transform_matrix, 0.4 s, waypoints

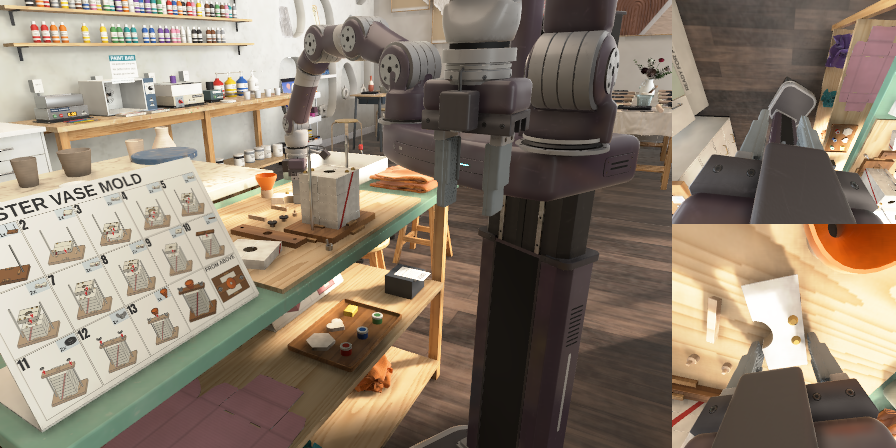R 119 -663 891, 1 0 -100, -50 -86 0, 64. L 339 289 1156, -1 -1 -100, 35 -94 0, 42. Base. Camera 700 655 1307, -45 -83 -34, -88 48 -3
right matrix: 0.865 -0.502 0.007 0.119 -0.502 -0.865 -0.003 -0.663 0.007 -0.001 -1.000 0.891; gripper: 0.064
left matrix: 0.937 0.350 -0.009 0.339 0.350 -0.937 -0.006 0.289 -0.010 0.002 -1.000 1.156; gripper: 0.042
base: 0.000 0.000 0.000

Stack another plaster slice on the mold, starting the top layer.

right gripper: 0.048
left matrix: 0.937 0.350 -0.009 0.339 0.350 -0.937 -0.006 0.288 -0.011 0.002 -1.000 1.156
